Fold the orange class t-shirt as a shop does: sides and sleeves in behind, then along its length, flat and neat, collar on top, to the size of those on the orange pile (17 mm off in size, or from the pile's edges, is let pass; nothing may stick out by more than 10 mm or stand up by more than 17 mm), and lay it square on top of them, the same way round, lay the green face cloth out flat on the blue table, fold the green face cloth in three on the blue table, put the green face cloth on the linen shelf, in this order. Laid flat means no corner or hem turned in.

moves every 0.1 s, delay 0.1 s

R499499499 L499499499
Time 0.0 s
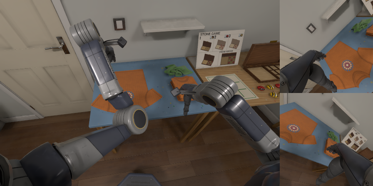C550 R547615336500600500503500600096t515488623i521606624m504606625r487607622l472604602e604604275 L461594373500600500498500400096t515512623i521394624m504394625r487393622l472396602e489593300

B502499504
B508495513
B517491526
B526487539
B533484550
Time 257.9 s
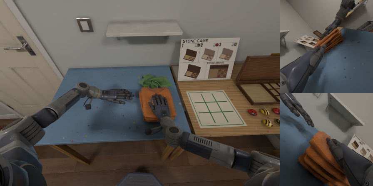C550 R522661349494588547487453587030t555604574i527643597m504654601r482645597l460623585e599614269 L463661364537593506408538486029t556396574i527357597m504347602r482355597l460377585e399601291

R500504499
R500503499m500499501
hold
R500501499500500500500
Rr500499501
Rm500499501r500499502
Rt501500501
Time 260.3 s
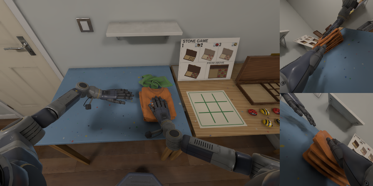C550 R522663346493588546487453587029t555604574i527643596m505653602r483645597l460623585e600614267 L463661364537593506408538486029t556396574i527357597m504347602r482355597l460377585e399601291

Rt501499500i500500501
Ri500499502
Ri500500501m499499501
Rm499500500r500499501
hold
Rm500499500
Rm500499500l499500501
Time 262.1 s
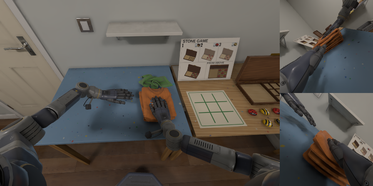C550 R522663346493588546487453587029t550605574i527644596m504653602r482645597l460623585e600614267 L463661364537593506408538486029t556396574i527357597m504347602r482355597l460377585e399601291

hold
hold
Ri500499501r501500501 L501500502500503500500
Rm500499501 L501501504500505500500
L502502506500507499500
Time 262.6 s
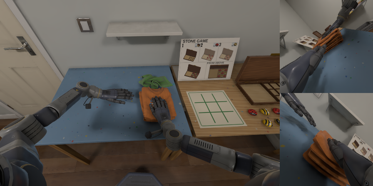C550 R522663346493588546487453587028t550605574i527643597m504653601r483646597l460623585e600614267 L464661365538593504408538490029t556396574i527357597m504347602r482355597l460377585e402600294

Rt499501500m500499502 L503502507500509499500
Rr500499501 L504502507500509500500
Rm500500501 L504502506501507500500
Rt501499500r500499501 L504502505501505500500
Rr500499501 L505501503500504500500
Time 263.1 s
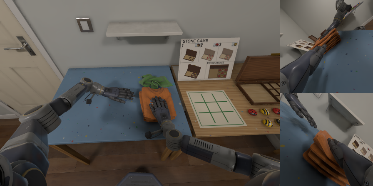C550 R522663346493588547487453587028t550606574i527643597m504653602r483645597l460623585e600614267 L465663369539592499408539503029t556396574i527357597m504347602r482355597l460377585e412598304

L506500501500503500500
Rt499500501 L506500500
L506500500
L507500499500500500500
L508500499
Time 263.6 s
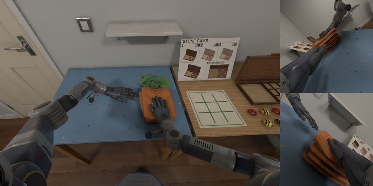C550 R522663346493588546487453587028t550605574i527643597m504653602r483645598l460623585e600614267 L469663370539592498408539506029t556396574i527357597m504347602r482355597l460377585e417597307

Rt501500500 L508500499
Rl499499500 L507500499
L507499499
L508499499
Rr499499501 L508499499
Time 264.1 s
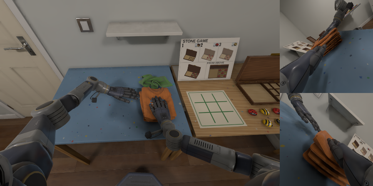C550 R522663346493588547487453587028t551605574i527643597m504653602r483645598l460622585e600614267 L473664370539592498408539506029t556396574i527357597m504347602r482355597l460377585e418598307

L507499499
Rl500500501 L507499499
Rl501500501 L505499499
L503499499
Rr500499500 L502499499
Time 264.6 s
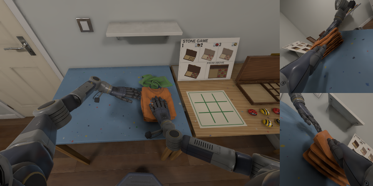C550 R522663346493588547487453587028t551605574i527643597m504653602r482645598l460623585e600614267 L476664370539592498408539506029t556396574i527357597m504347602r482355597l460377585e419598308

hold
hold
hold
Rr501499502 L501500499
L502500499
L503499498
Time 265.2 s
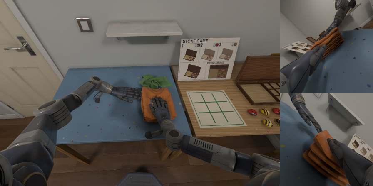C550 R522663346493588547487453587028t551605574i527643597m504653602r483645597l460623585e600614267 L477664370539592498408539506029t556396574i527357597m504347602r482355597l460377585e420598308

L504499498
Rr500500501 L504500499
L503500499
Rl500500499
Rr500499501 L501499499
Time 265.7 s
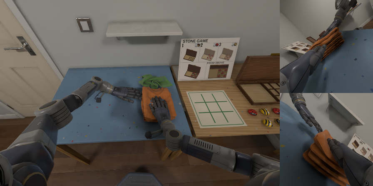C550 R522663346493588547487453587028t551605574i527643597m504653602r483645598l460623585e600614267 L478664370539592498408539506029t556396574i527357597m504347602r482355597l460377585e420598308

Rr500499500
hold
Rr500499500l500500501
Rr500499499
Rr500499499
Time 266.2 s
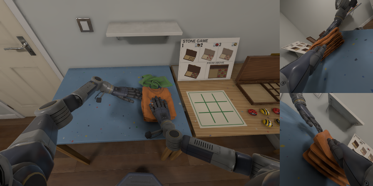C550 R522663346493588547487453587028t551605574i527643597m504653602r483643601l460623585e600614267 L478664370539592498408539506029t556396574i527357597m504347602r482355597l460377585e420598308

Rr499503494 L499500499
Rm500500499r500500497 L495500498
Rr499502494 L491500498
Rr500503495 L488500498
Rm500500501 L486500498
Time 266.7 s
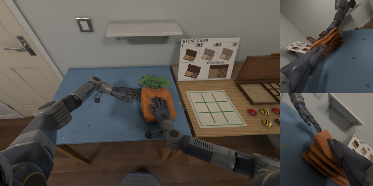C550 R522663346493588546487453587028t551605574i527643597m504654601r482646594l460623585e600614267 L475664370539592498408539506029t556396574i527357597m504347602r482355597l460377585e419598307

Rr500502498 L488499498
Rr500501501 L490499498
Rr500500502 L493499497
Rm500499501r500498503 L495500495499498500500
Rr500497504 L496500491499496500500
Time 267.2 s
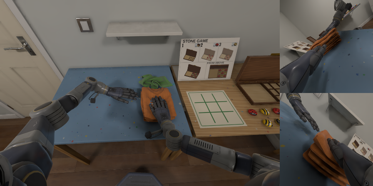C550 R522663346493588546487453587028t551605574i527643597m504654602r482647594l460623585e600614267 L470664369539592498408539504029t556396574i527357597m504347602r482355597l460377585e416598306

L496499488500495500500
L497499485500494500500
Rr500499502 L499499484500494500500
Rr500499502 L500499484500496500500
Rr500498502 L501499485500497500500
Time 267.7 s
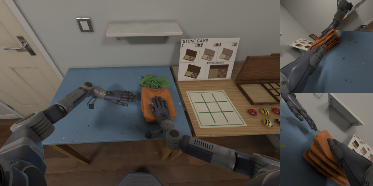C550 R522663346493588546487453587028t551605574i527643597m504654602r482646597l460623585e600614267 L469664362539592501408539495029t556396574i527357597m504347602r482355597l460377585e404602295

Rm500499501r500499501 L502499485
Rl499499500 L503499485
Rr500499501 L504500487
L505500489
L506499492
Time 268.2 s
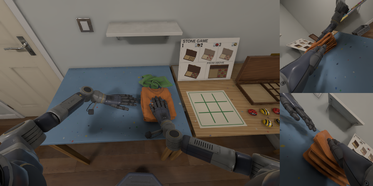C550 R522663346493588547487453587028t551605574i527643597m504653602r482645598l459622585e600614267 L470664355539592502408539494029t556396574i527357597m504347602r482355597l460377585e399604288

Rl500500501 L508499495
L509499497
Rl501500501 L511500498
L512500499
Rr501499500 L511499499
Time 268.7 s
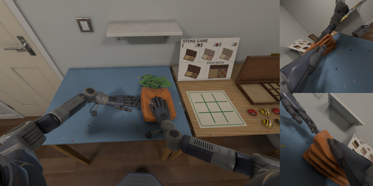C550 R522663346493588547487453587028t551605574i527643597m504653602r482645598l460623585e600614267 L476664354539592502408539494029t556396574i527357597m504347602r482355597l460377585e400605289

Rm500499500 L509499499
L507500499
hold
Rm500501500r500499501
Rm500500501l500499500 L502500499
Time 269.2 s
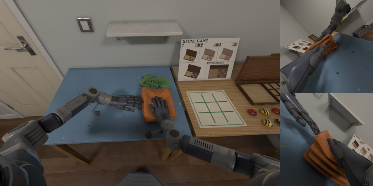C550 R522663346493588547487453587028t551605574i527643597m504653601r483644597l460623585e600614267 L478664354539592502408539494029t556396574i527357597m504347602r482355597l460377585e401605290

Rm500500501r500499502
R500500499 L500500499
R500497500i501500500r499500501 L497500499
R500494500 L494500499
R500491500 L490500499501501501500
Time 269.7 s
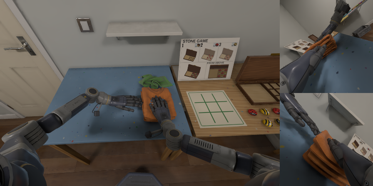C550 R522662346493588546487453587028t551605574i527643597m504653602r482644598l460622585e600613267 L477664354539592502408539494029t556396574i527357597m504347602r482355597l460377585e401605289

R500488500t503499500i499500500 L487499499
R500487499t504499500i499500500r500500499 L487499499
R501487498t504499500 L488499499
R501487498 L489499500
R502488498 L489498501
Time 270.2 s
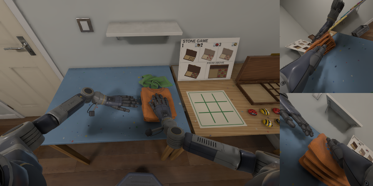C550 R522655346493588546487453587029t555604574i527643597m504653602r482644597l460622585e602611268 L470664354539592503408539495029t556396574i527357597m504347602r482355597l460377585e399604288

R502489497t501500500 L490497502
R502489496 L492497503
R502491496t501500500 L494498502
R502494497t499500500 L497498501
Rt499500500 L499499500
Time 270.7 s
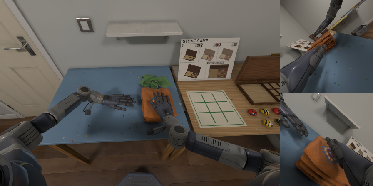C550 R523650345493588546487453587030t556604574i527643597m504653602r482644597l460622585e604609268 L466663355539592502408539495029t556396574i527357597m504347602r482355597l460377585e398603288

R500499499t499500500
hold
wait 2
L499497504500496500500
L499494510500492500500
L498493516500489500500
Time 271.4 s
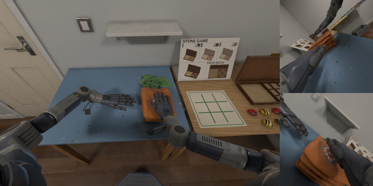C550 R523650345493588546487453587030t555604574i527643597m504653602r482644597l460622585e604609268 L466662357538592504408539491029t556396574i527357597m504347602r482355597l460377585e397603287

L498493521499488501500
L499494522500490501500
L500496522500493500500
L500499522
L502501522
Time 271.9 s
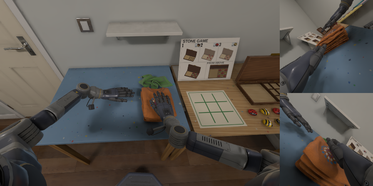C550 R523650345493588546487453587030t555604574i527643597m504653602r482644597l460622585e604609268 L465660369537592509411538475029t556396574i527357597m504347602r482355597l460377585e400601292

L505503521
L507504519
L506503514
L504503510
L503501505
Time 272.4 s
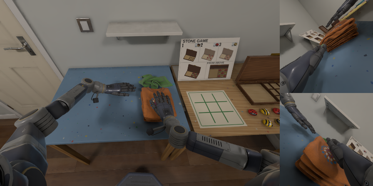C550 R523650345493588546487453587030t555604574i527643597m504653602r482644597l460622585e603609268 L467662379537593509411538475029t556396574i527357597m504347602r482355597l460377585e410600301

hold
hold
L499500498
hold
hold
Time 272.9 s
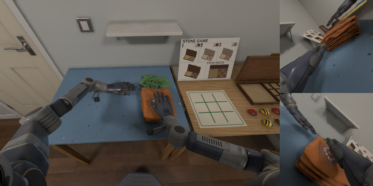C550 R523650345493588546487453587030t555604574i527643597m504653602r482644597l460622585e604609268 L468662380537593509411538475029t556396574i527357597m504347602r482355597l460377585e411600302

Lm500506506r502506506l502502503
Lr503506506l504501502
Lm499506506r502506506
Lm499507506r500506505l499505505
Lm498507506r497507505l496505505
Lm497507505r495507505l496505505
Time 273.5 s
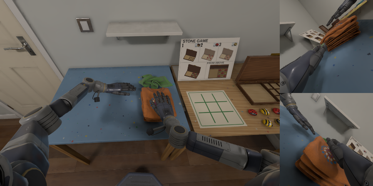C550 R523650345493588546487453587030t555604574i527643597m504653602r482644597l460622585e604609268 L468662380537593509411538475025t556396574i527357597m503356611r484364605l462380589e411600302

Lm499507505r495507505l497506505
Lm501507505r496507505l497506505
Lm502507505r498507504l497506504
Lm502507504r500507504l497506504
Lm501507504r501507504l497506504
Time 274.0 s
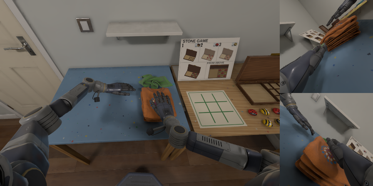C550 R523650345493588546487453587030t555604574i527643597m504653602r482644597l460622585e604609268 L468662380537593509411538475019t556396574i527357597m503367619r478375613l457389597e411600302

Lm500508504r501507504l497507504
Lm500503501r505504503l505501502
Lm500508503r506507503l505501502
Lm500508503r505507503l505505503
Lm499508503r501507503l499506503
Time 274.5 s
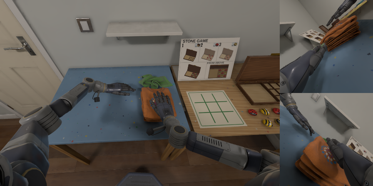C550 R523650345493588546487453587030t555604574i527643597m504653602r482644597l460622585e604609268 L468662380537593509411538475014t556396574i527357597m504377623r484385618l459394601e411600302

Lm498508503r496508503l498507503
Lm499508502r496508502l498507503
Lm501508502r498508502l498507503
Lm502508502r500508502l498507502
Lm501508502r501508502l499507502
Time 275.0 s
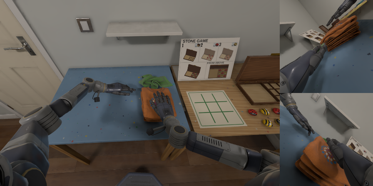C550 R523650345493588546487453587030t555604574i527643597m504653602r482644597l460622585e604609268 L468662380537593509411538475008t556396574i527357597m503390627r481397622l457409608e411600302

Lm501508501r501508501l500507502
Lm500508501r501508501l501507502
Lm500508501r501508501l501507501
Lm500508501r501508501l502507501
Lm500508500r501508500l502506501
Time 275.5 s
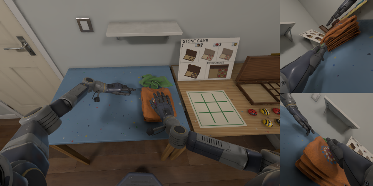C550 R523650345493588546487453587030t555604574i527643597m504653602r482644597l460622585e604609268 L468662380537593509411538475001t556396574i527357597m504402629r483409624l458420611e411600302

Lm500508500r501508500l503506501
Lm500508500r501508500l502506500
Lm500508500r501508499l501506500
Lm500508499r501508499l500506500
Lm500508499r501508499l500506499
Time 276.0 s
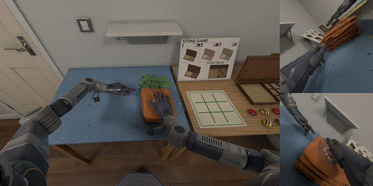C550 R523650345493588546487453587030t555604574i527643597m504653602r482644597l460622585e604609268 L468662380537593509411538475000t556396574i527357597m504415629r484422624l460430611e411600302

Lm500508499r501507499l500506499
Lm500508499r501507499l500505499
Lm500508498r501507498l500505499
Lm501508498r501507498l500505499
Lm501508498r501507498l500505499
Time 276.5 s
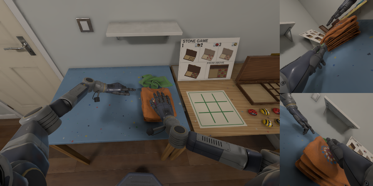C550 R523650345493588546487453587030t555604574i527643597m504653602r482644597l460622585e604609268 L468662380537593509411538475000t556396574i527357597m504427627r486433622l460439610e411600302

Lm500507498r501507498l500505498
Lm500507497r501507497l500505498
Lm500507497r501507497l500505498
Lm500507497r501507497l500505498
Lm500507497r501506497
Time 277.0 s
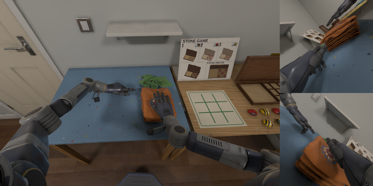C550 R523650345493588546487453587030t555604574i527643597m504653602r482644597l460622585e604609268 L468662380537593509411538475000t556396574i527357597m505439623r487444618l463444608e411600302

Lm500507497r501506497l500505498
Lm500507496r501506496l502505498
Lm500506496r501506496l503504498
Lm500506496r501506496l504504498
Lm500506496r501506496l504504498
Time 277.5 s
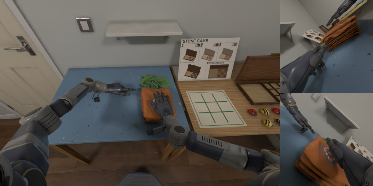C550 R523650345493588546487453587030t555604574i527643597m504653602r482644597l460622585e604609268 L468662380537593509411538475000t556396574i527357597m505449618r489454612l465451605e411600302

Lm500506496r501506496l504504498
Lm500506496r500505496l503505497
Lm501506495r501505495l503505497
Lm500505495r501505495l503505497
Lm499505495r501505495l503504497
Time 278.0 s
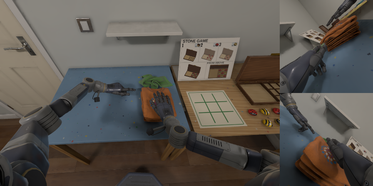C550 R523650345493588546487453587030t555604574i527643597m504653602r482644597l460622585e604609268 L468662380537593509411538475000t556396574i527357597m505459611r490462605l471458601e411600302

Lm500505495r501505495l502504497
Lm500505495r500505495l502505496
Lm500505495r500504495l501505496
Lm501504495r500504495l501505496
Lm501504495r501504495l502504496
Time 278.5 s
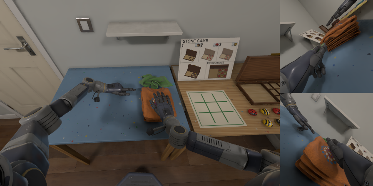C550 R523650345493588546487453587030t555604574i527643597m504653602r482644597l460622585e604609268 L468662380537593509411538475000t556396574i527357597m505466603r491470598l475465595e411600302

Lm501504494r501504495l501504496
Lm500504494r501503494l498504496
Lm500504494r500503494l497505495
Lm500503494r500503494l497504495
Lm500502495r500503495l497503496
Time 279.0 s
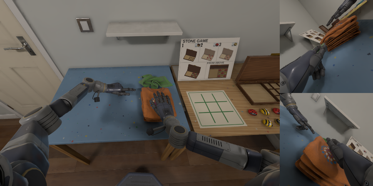C550 R523650345493588546487453587030t555604574i527643597m504653602r482644597l460622585e604609268 L468662380537593509411538475000t556396574i527357597m506472594r492475589l477473588e411600302

Lm500501496r500502496l497502497
Lm500501497r500501497l497501498
Lm500500497r500500498l497500498
Lr500500498l497500498
Lm500500498r500499498l497500498
L502500500m500500498r500499498l497500498
L504500500m500500498r500499498l497500498
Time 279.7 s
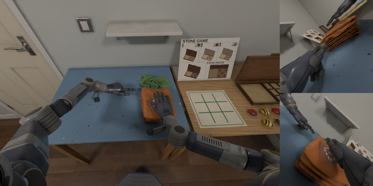C550 R523650345493588546487453587030t555604574i527643597m504653602r482644597l460622585e604609268 L468662381537593509411538475000t556396574i527357597m506474587r492477582l476475580e411600302

L507501500501500501500m500499498r500500498l498500498
L508501500m500499498r500500497l498500498
L509501500m500499498l498500498
L509501501m500499498r500499498l498500498
L508501500500499500500m500499498r500499498l498500498
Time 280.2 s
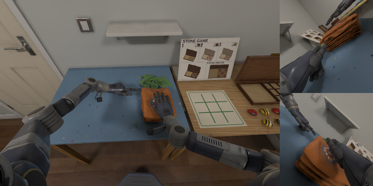C550 R523650345493588546487453587030t555604574i527643597m504653602r482644597l460622585e604609268 L472663381536593510410537476000t556396574i527357597m506473584r492476579l476475576e413600303

L508500500m500499498r500499498l498500498
L509500499m500500497r500499498l498500498
L510499500m500500497r500499498l498500498
L511499499m500499498r500499498
L511499499m500499498r500499498l498499498
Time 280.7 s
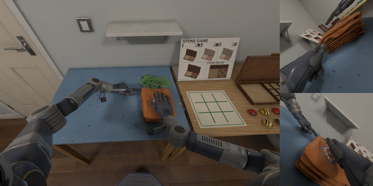C550 R523650345493588546487453587030t555604574i527643597m504653602r482644597l460622585e604609268 L477664382536593510411537475000t556396574i527357597m506472579r492475575l475475572e415600304

L510499499m500499498r500499498
L509499499m500499498r500499498l498499498
L507499499m500499498r500499498l498500498
L505499498m500499498r500499498l498500498
L503495497m500499498r500499498l498499498
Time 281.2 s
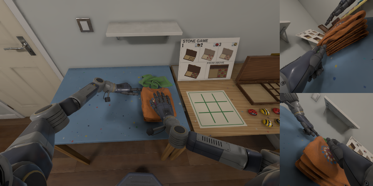C550 R523650345493588546487453587030t555604574i527643597m504653602r482644597l460622585e604609268 L482664382536593510411537475000t556396574i527357597m506470576r491473572l474474569e417600305

L502492496m500499498r500499498
L500491496m500499498r500499498l498499499
L500492495m500499498r500499498l498499498
L501493493m500499498r500499498
L501495491m500499498r500499498l499499498
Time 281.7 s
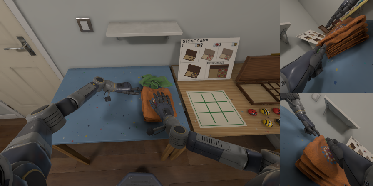C550 R523650345493588546487453587030t555604574i527643597m504653602r482644597l460622585e604609268 L483660380536593510411537475000t556396574i527357597m506468573r491471569l474473565e413600303

L501496490m500499498r500499498l499499498
L501498490m500499498r500499498
L501498490m500499498r500499498l499499498
L500498491m500498499r500499498
L500499491m500498499l499499498
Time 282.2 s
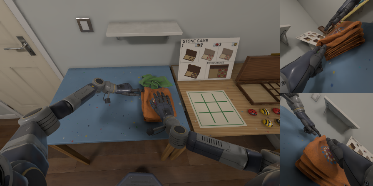C550 R523650345493588546487453587030t555604574i527643597m504653602r482644597l460622585e604609268 L483659376536593510411537475000t556396574i527357597m506467570r491470566l473471562e408600300

L500499491m500498499r500499498
L501499493m500499498l499499499
L500500495m500499498r500499498l499499499
L500500496m500499498r499499499l499499499
Lr499499499l499499499
